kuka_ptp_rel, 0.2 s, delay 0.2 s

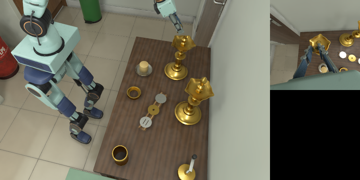R joints -20 22 4 99 -5 27 6, 612 246 310, 49 20 -85, 37 -93 0, 25. Torso joints 404. Base. Camera 676 -526 932, -19 51 -84, 94 34 -1

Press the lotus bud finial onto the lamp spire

PTP_REL {A1 0.46, A2 1.00, A3 -0.02, A4 -1.73, A5 0.28, A6 0.56, A7 -0.31}
GRIP(0.0)
